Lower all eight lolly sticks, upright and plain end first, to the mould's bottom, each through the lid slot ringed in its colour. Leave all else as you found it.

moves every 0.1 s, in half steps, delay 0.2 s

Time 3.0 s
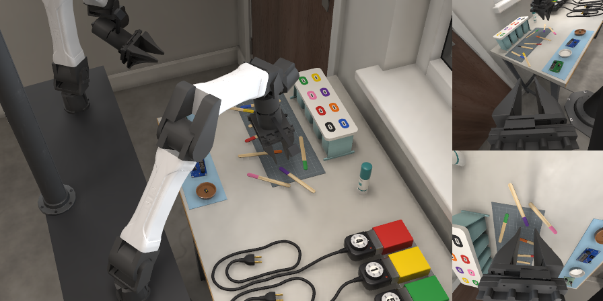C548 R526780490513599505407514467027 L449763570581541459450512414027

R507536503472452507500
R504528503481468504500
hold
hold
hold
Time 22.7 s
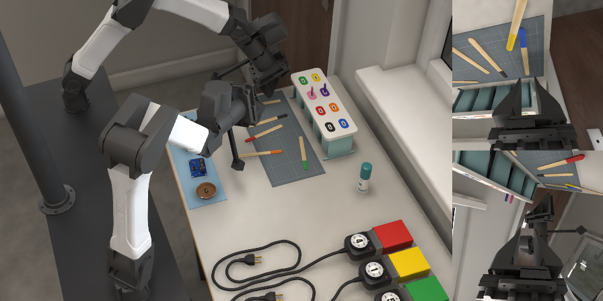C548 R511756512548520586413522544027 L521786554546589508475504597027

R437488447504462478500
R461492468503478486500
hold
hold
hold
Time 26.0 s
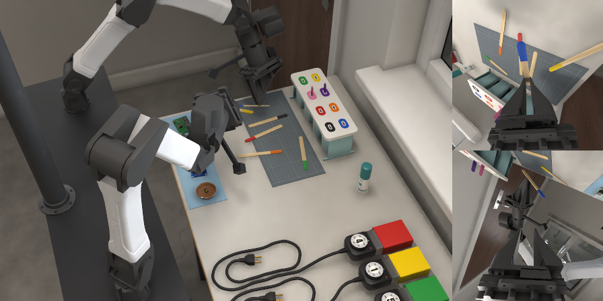C548 R496752511519514597406533513027 L513779537531585458442552562009

L479474451440474546500
L479472451442476550500
L481470452445478551500
L485474460457484545500
L490480469467488534500
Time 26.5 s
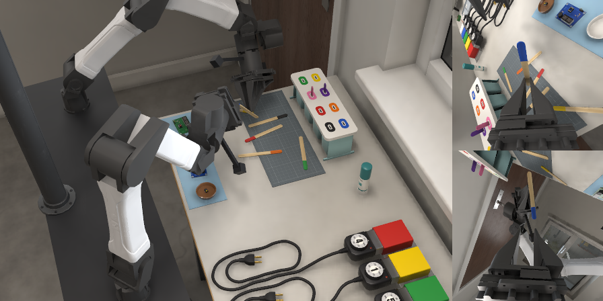C548 R496752511518514597406533513027 L507773524515565425414546522009

L494488478482494521500
hold
L499500494497500504500
hold
R501502506
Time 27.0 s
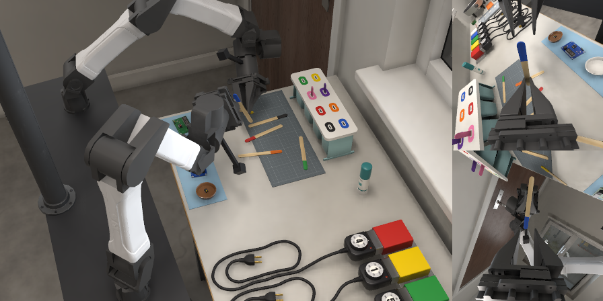C548 R496752511519514597406533513027 L506769520509552415405531509009

R504504521501500504500
R507506536501500506496
R510508543501502504500
R508506542
R506504532
R504502521500500500496
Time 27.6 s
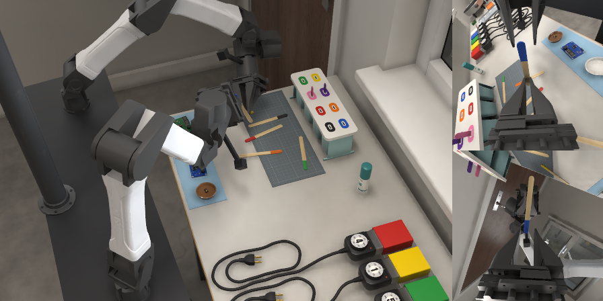C548 R498753516518514597406531513027 L506769520509552415405531509009

R502500511500500500496
R501502506500500502496
R499502504500500502496
R498504502500500502496
R500504502500500500496
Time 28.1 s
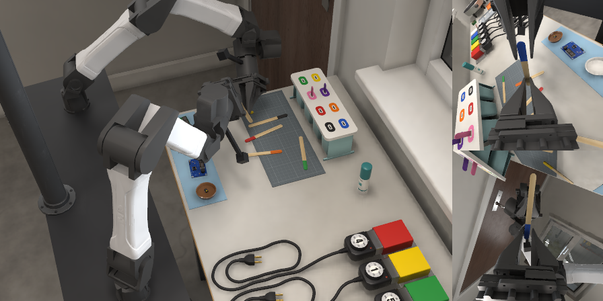C548 R499753520519514597406531514017 L506769520509552415405531509009

R498504502500500500497
R498504502500500502497
hold
hold
hold
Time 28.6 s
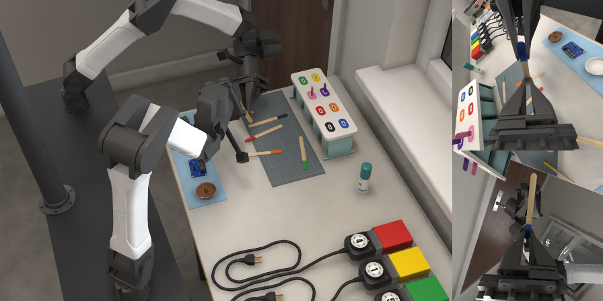C548 R499753520519514597406530514009 L506769520509552415405531509009

hold
R498504502498500502495 L499502496498500502518
R498504502498500502495
R498504502500500502495
hold
R503498493500504502500 L499498506
R511494476499512506500 L497486524
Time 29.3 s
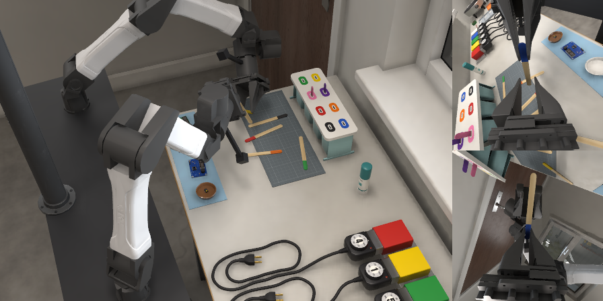C548 R499754520519514597406530514009 L506769520509552415405531509027

R529486465497526514500 L494482540499494506500
R566476466498546520500 L491488557497484516500
R597468474499562524500 L490498561496478520500
R613462483501568525500 L490502551498476520500
R616458488504570521500 L492502533499482514500
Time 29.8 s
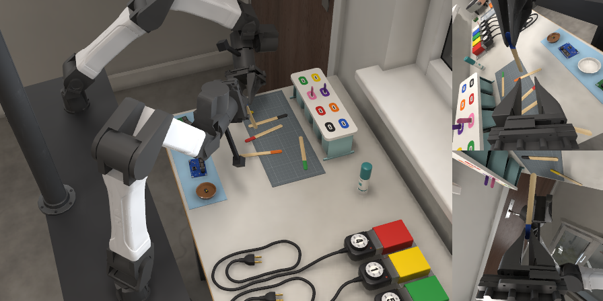C548 R507751515537519591408522533009 L504767528511552415403524503027

R620462490506572520500
R620470490509572516500
R622476491513570515500
R626484492516568511500 L502494502500500500500
R629494494517562507500
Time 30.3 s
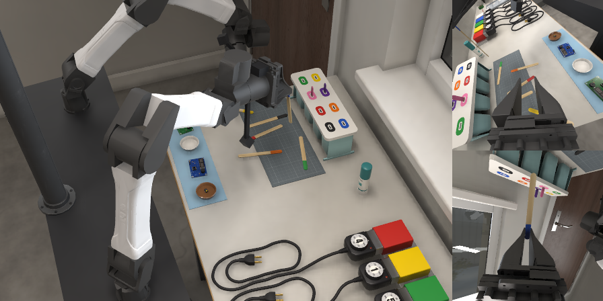C548 R534742512577524559439506579009 L503768533515552416402516493027

R618506498513548505500
R597518502
R564520504
hold
R512508500500502500500
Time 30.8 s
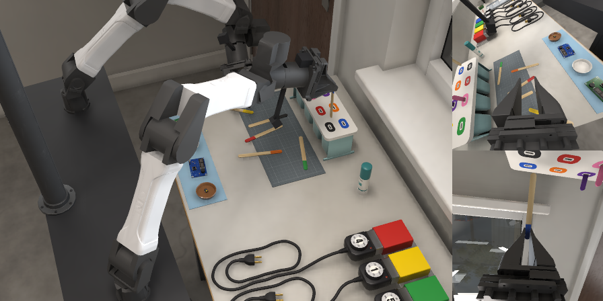C548 R560742512593523530471494595009 L503768533514552416401516493027

hold
hold
R515518497499500504500
R525534495497500506500
R525538495
R517532497
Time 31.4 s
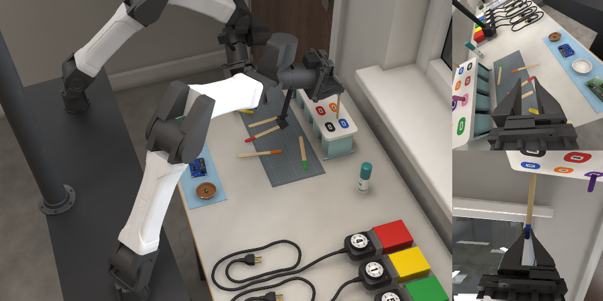C548 R562744513593524529471494596009 L503768533514552416402516493027

R512520502
R510524502
R508528502
R506532499
hold
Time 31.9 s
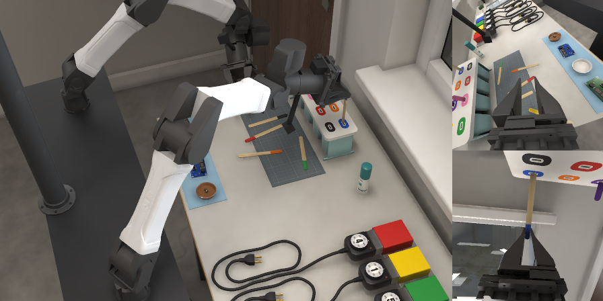C548 R566747513593524529471494596009 L503768533514552416402516493027

R504514499
hold
hold
R500522498500502500500
R498542500
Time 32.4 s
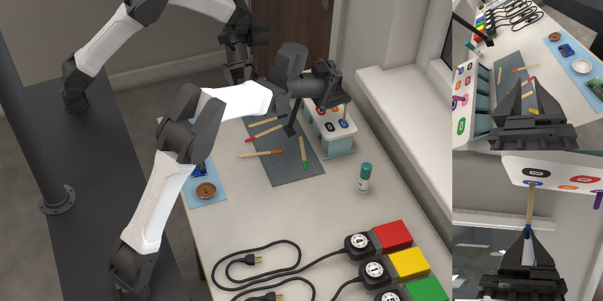C548 R567751513592526529472495596009 L503768533514552416402516493027

R501560496
R501568496
R501566496
R501560496
R500548498
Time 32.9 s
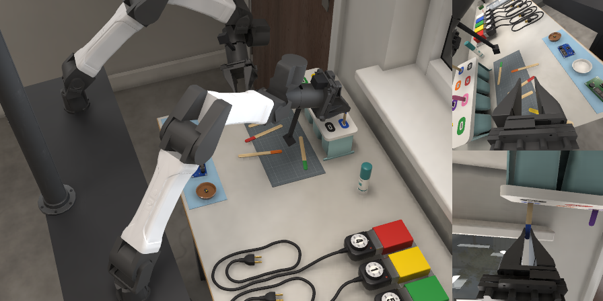C548 R566760513592525529472494596009 L503768533514552416402516493027

R498538500
R498528500
R501522496500502500518
R500512498
R501506494
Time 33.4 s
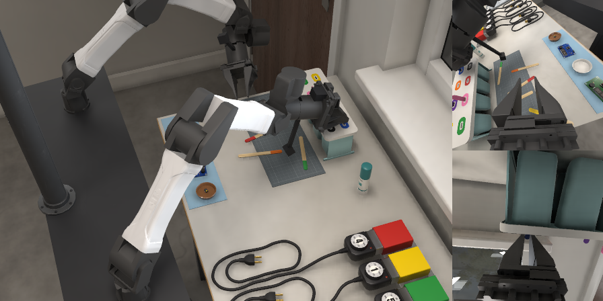C548 R566768513593525528472494596011 L503768533514552416402516493027

R496506499498500502500
hold
hold
hold
R481486492
R456470487499500504500
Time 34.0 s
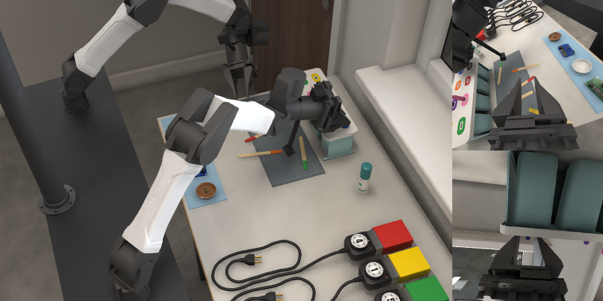C548 R566768513593525528472494596027 L503768533514552416402516493027

R422472483494500519500
R395484486493500535500
R378508489491500547500
R372532486488502553500
R372550486485504554500
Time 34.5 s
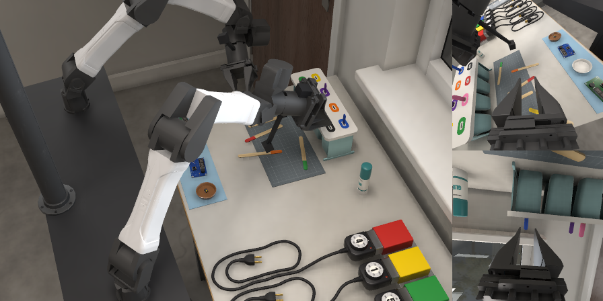C548 R551765510587540527473494596027 L503768533514552416402516493027

R374554486485506556500
R380552491485512554500
R389550497486516550500
R414554500488520542500
R441556499490520533500
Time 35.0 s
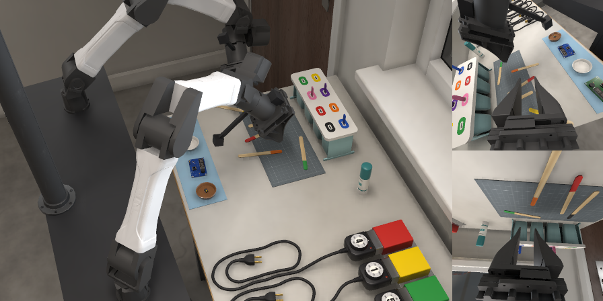C548 R522777507562576516481495598027 L503768533514552416402516493027

R472540499494514519500
hold
R493506503
hold
R497504504
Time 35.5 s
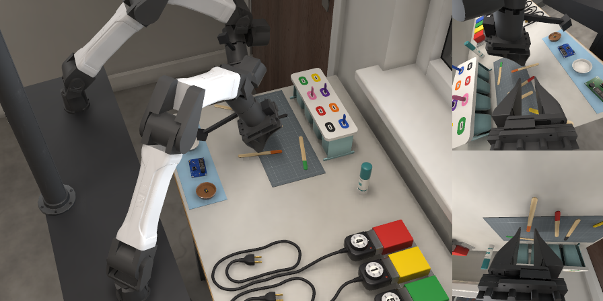C548 R513786507548587506492497600027 L503768533514552416402516493027

R497516504
R499528504
R498534502
R498534500500500502496
R498530500
R495528503500500502496
R496526499
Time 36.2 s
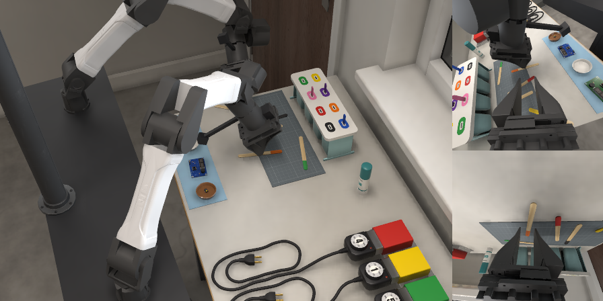C548 R513790507548587506492497600023 L503768533514552416402516493027

R496524499500500500496
hold
R497522493498500502496
hold
R493522495497500504497
